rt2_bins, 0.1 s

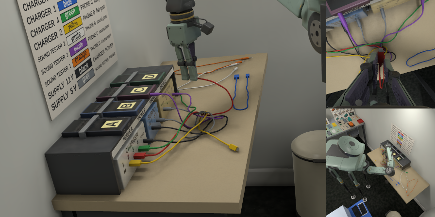R 481 284 958, 1 -1 -100, 45 -89 1, 11. Base. Camera -564 892 1360, 83 -40 -38, -49 -86 -17

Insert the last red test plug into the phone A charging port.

0 115 142 128 128 128 135 255 128 128 128
